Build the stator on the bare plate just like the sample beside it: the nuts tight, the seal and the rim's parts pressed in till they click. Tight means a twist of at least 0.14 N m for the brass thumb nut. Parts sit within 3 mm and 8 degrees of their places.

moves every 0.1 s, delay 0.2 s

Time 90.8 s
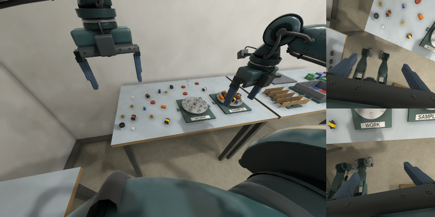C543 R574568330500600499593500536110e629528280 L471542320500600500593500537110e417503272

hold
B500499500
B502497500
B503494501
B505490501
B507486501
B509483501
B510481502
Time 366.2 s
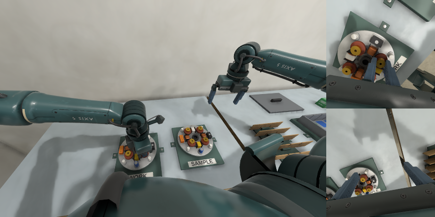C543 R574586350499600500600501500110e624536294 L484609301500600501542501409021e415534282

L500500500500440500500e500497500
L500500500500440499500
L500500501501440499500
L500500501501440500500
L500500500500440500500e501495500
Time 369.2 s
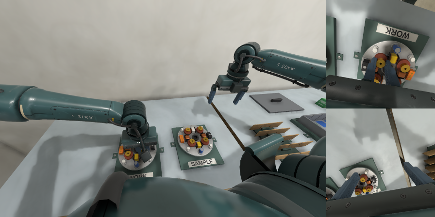C543 R574586350499600500600501500110e624536293 L484609301500600501401500483021e416530282

L499500499499561500500
L499500499500561500500e500501500
L499500499500561501500
L499501500500560501500
L499501500500560501500
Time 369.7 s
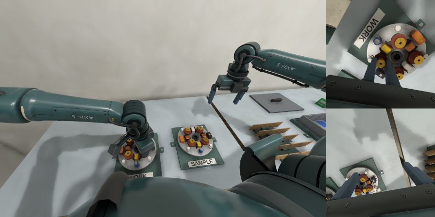C543 R574586350499600500600501500110e624536293 L485609301500600501452499588021e416531282

L498501500500560501500
L498501500500560501500
L499501500499560501500
L499501500499561501500e500499500
L499501501500561501500
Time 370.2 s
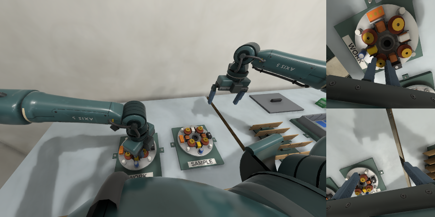C543 R574586350499600500600501500110e624536293 L484609301500600501557499582021e415533282

L499501501500560501500
L499501501500560500500
L499501501500561500500
L500501501500560501500
L500501501500560501500e503497501
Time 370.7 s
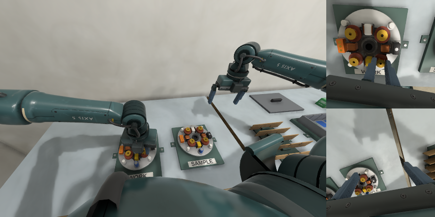C543 R574586350499600500600501500110e624536294 L484609301500600501599500485021e415533282

L500501501500557501500
L500501501500536500500
hold
hold
hold
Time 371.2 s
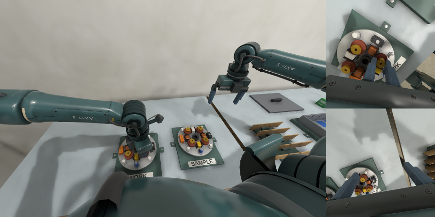C543 R574586350499600500600501500110e624536294 L484609301499600501546501411021e415533282

L500501500500475500510
L500501500501450500508
L500500500501441500500
L500499500500440500500
L500500500500440499500
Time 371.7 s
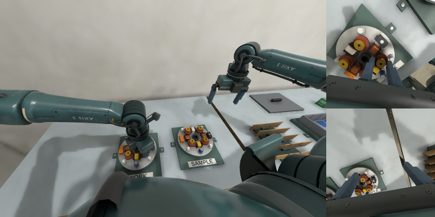C543 R574586350499600500600501500110e624536293 L484609301499600501571501429029e415533282

L501500500500440499500e501497500
L500500500500439500500
L500500500500439500500
L500500500501439500500
L500500500501440500500
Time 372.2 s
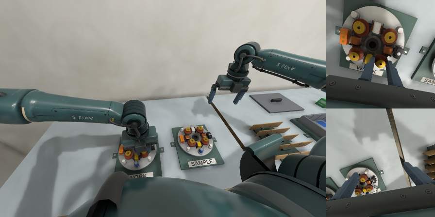C543 R574586350499600500600501500110e624536294 L484609301499600501595500532029e416532282

L500500500500440499500e501497500
L500500500500440499500
L500500500501439500500
L500500500501439500500
L500500500500440500500
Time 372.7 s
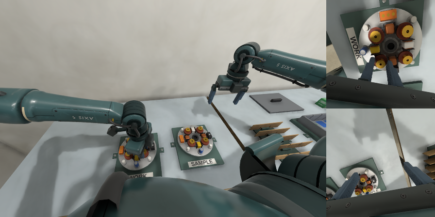C543 R574586350499600500600501500110e624536293 L484609301500600501513500599029e416532282

L500500500500440499500e502497500
L500500500500440499500
L500500500500439500500
L500500500500439500500
L500500500501440500500
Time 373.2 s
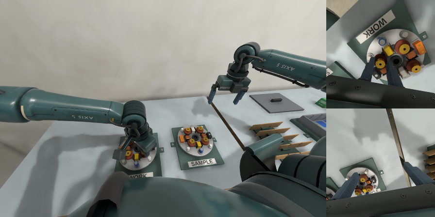C543 R574586350499600500600501500110e624536293 L484609301500600501417500556029e416530282

L500500500501440500500
L500500500500440500500e502495500
L500500500500439500500
L500500500500447500487
L500500500500489500500
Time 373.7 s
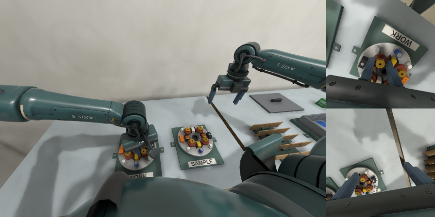C543 R574586350499600500600501500110e624536294 L484609301500600501414500450029e417529282

L500500500500534500500
L500500500500556500500
L500500500500561500500e500500500
L500500499500561500500
L500500499500561501500
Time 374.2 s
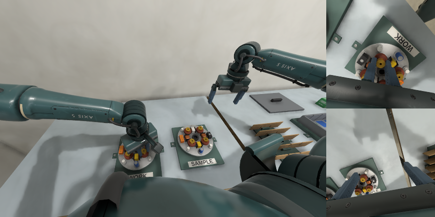C543 R574585350499600500600501500110e624536293 L484609301500600501412500452021e416529282

L499500499499560501500
L499500499499560501500
L499500499499560501500
L499500500500561501500
L499500500500561501500e500500500
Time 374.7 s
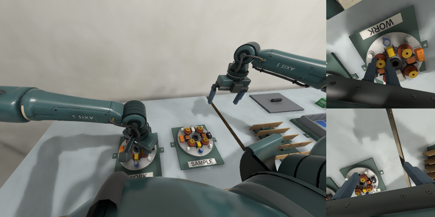C543 R574586350499600500600501500110e624536293 L484609301500600501418499557021e416531282

L499500500500560500500
L499500500500561501500
L499500500500560501500
L499500500500561501500
L499500500499561501500e500499500
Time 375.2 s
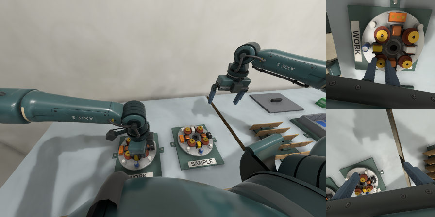C543 R574586350499600500600501500110e624536293 L484609301500600501516499599021e416532282

L499500500499561501500
L499500500500560501500
L499500500500560500500
L499500500499560500500
L499500500500560501500e500498500
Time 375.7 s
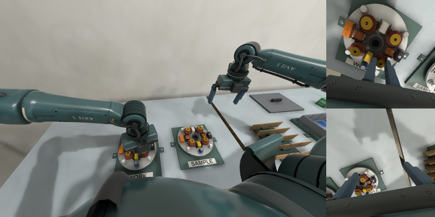C543 R574586350499600500600501500110e624536293 L484609301500600501596500529021e415533282

L500500500500560501500
L500501500500561501500
L500501500500556501500
L500501500500536500500
L500500500500514500500
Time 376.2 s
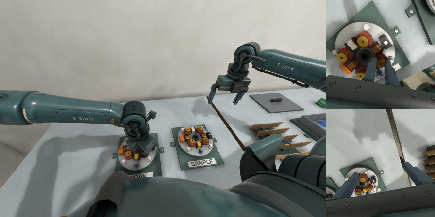C543 R574586350499600500600501500110e624536294 L484609301500600501569501427021e415533282

hold
hold
L500500500500475500510
L500500500500450500508e500498500
L500500500500440500500
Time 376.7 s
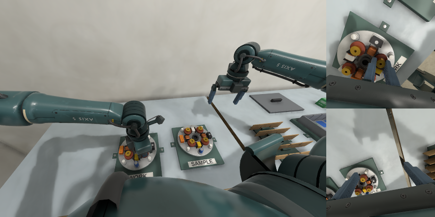C543 R574586350499600500600501500110e624536293 L484609301500600501542501409021e415534282

L500500500500440500500
L500500500500440500500e500498500
L500500500501439500500
L500500500501439500500
L500501500500440499500e501499500
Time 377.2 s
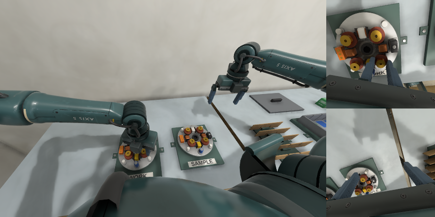C543 R574586350499600500600501500110e624536293 L484609301499600500599501488029e416533282

L500500500500439499500
L500500500500439499500
L500500500501439500500
L500500500500440500500
L500500500500440500500e501496500
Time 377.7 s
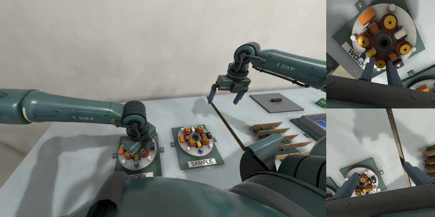C543 R574586350499600500600501500110e624536293 L484609301500600501554500584029e416532282

L500500500501440499500
L500500500501440500500
L500500500500439500500
L500500500500439500500
L500500500500440500500e501496500
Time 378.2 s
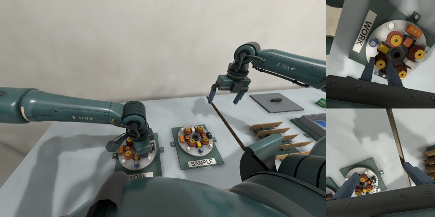C543 R574586350499600500600501500110e624536294 L484609301500600501449499586029e416531282

L500500500501440500500
L500500500501439500500
L500500500500440499500
L500500500500440499500
L500500500500440500500e501495500
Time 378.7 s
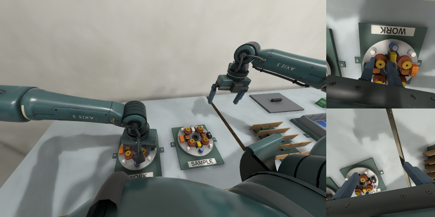C543 R574586350499600500600501500110e624536293 L484609301499600501400499491029e417530282

L500500500500447500488
L500500500500488500500
L500500500500534500500
L500500500500557501500
L500500500500560501500
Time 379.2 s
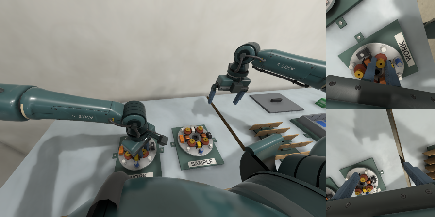C543 R574586350499600500600501500110e624536293 L484609301500600501439500421021e417529282

L500500500500561500500
L500500499499561500500e500501500
L499500499499561500500
L499500499500560500500
L499500500500560501500
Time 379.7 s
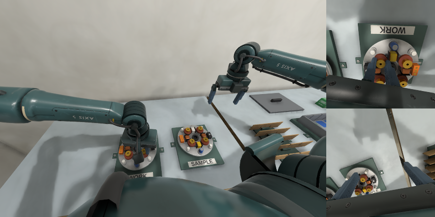C543 R574586350499600500600501500110e624536293 L484609301500600501401500517021e416531282

L499500500500560501500
L499500500500561501500e500499500
L499500500500561501500
L499500500500560501500
L499500500500561501500
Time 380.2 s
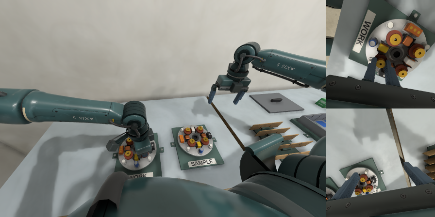C543 R574586350499600500600501500110e624536293 L484609301500600501472499596021e416532282

L499500500500561501500
L499500500499560501500
L499500500499560501500e500499500
L499500500500560501500
L499500500500560501500
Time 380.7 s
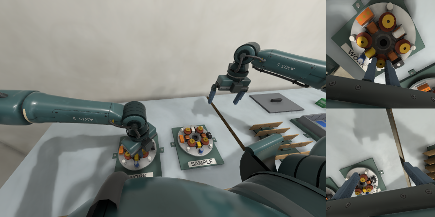C543 R574586350499600500600501500110e624536293 L484609301500600501574500568021e415533282

L499500500500561501500
L499500501499561501500
L500500501500560501500e500498500
L500500500500560501500
L500500500500556501500
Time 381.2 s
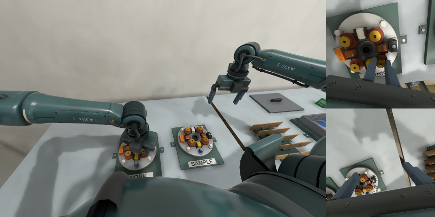C543 R574586350499600500600501500110e624536294 L484609301500600501593500463021e415534282

L500500500500536500500
L500500500500514500500
hold
hold
L500500500500476500510
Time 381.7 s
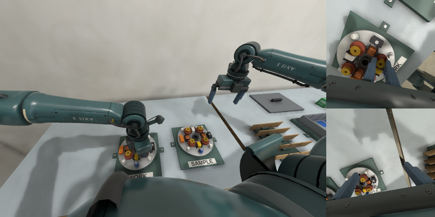C543 R574585350499600500600501500110e624536294 L484609301500600501542501409021e415533282

L500500500500452500508
L500500500500443500500e500497500
L500500500500443500500
L500500500501442500500
L500501500501442499500
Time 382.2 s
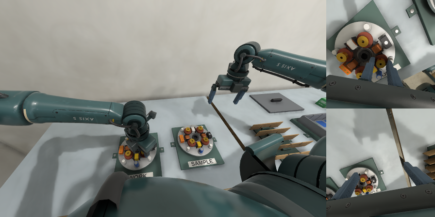C543 R574585350499600500600501500110e624536293 L484609301499600501583501444029e415533282

L500500500500443499500
L500500500500443499500e501497500
L500500500500442500500
L500500500500442500500
L500500500500443500500
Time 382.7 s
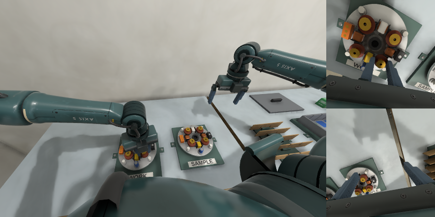C543 R574586350499600500600501500110e624536293 L484609301500600501589500546029e415533282

L500500500501442500500
L500500500501442499500e502497500
L500500500500443499500
L500500500500442500500
L500500500500442500500
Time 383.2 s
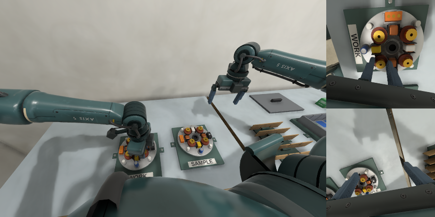C543 R574586350499600500600501500110e624536293 L484610301499600501503499600029e416532282

L500500500501442500500
L500500500501443500500
L500500500500443500500e501496500
L500500500500442499500
L500500500500442499500
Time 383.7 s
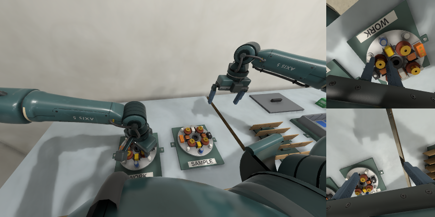C543 R574586350499600500600501500110e624536294 L484610301499600501414499551029e416532282

L500500500500443500500
L500500500500442500500
L500500500501442500500e501495500
L500500500501443500500
L500500500500451500483
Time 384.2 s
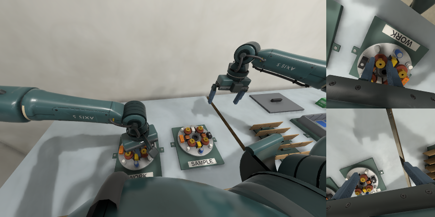C543 R574585350499600500600501500110e624536293 L484609301500600501414500450029e416530282

L500500500500490500500
L500500500500533500500
L500500500499554500500
L500500500499559500500e500500500
L500500499500559500500
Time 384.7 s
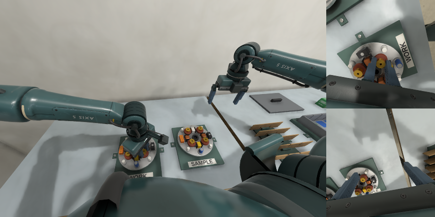C543 R574586350499600500600501500110e624536293 L484610301499600501439501421021e417530282

L500500499500559501500
L500499499500560501500
L499499499500559501500
L499499499499559501500
L499499499500559501500
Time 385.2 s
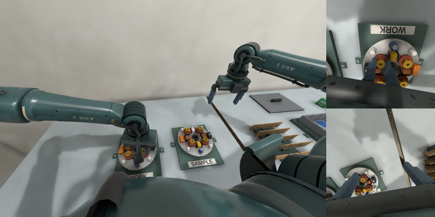C543 R574586350499600500600501500110e624536293 L484610301500600501402500517020e416531282

L499499499500558501500
L499499499500559501500e501498500
L499499500500559501500
L499499500500559501500
L499499500500559501500
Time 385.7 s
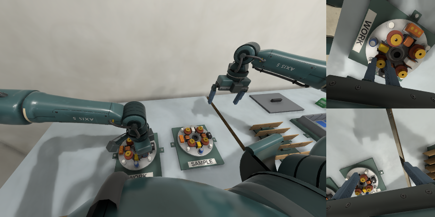C543 R574586350499600500600501500110e624536293 L485610301500600501459499591020e416532282

L499499500500559501500
L499499500500558501500
L499499500500558501500e500498500
L499499501500559501500
L499499501500559501500
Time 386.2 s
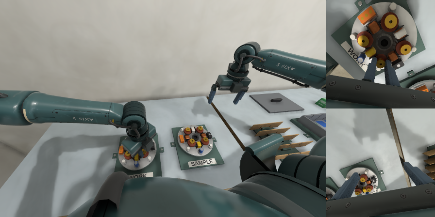C543 R574586350499600500600501500110e624536293 L484610301500600501570499572020e415533282

L499499501500559501500
L499499501500555501500
L499499501500535501500
hold
hold
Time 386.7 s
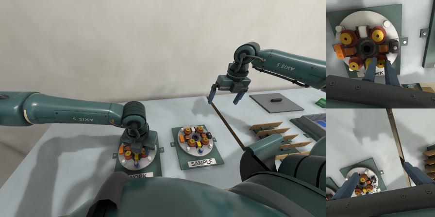C543 R574586350499600500600501500110e624536293 L484610301500600500596500473020e415534282

hold
L500499501501507500500e501496500
L500499501501514500500
L500499501501516501500
L500499501500515501500
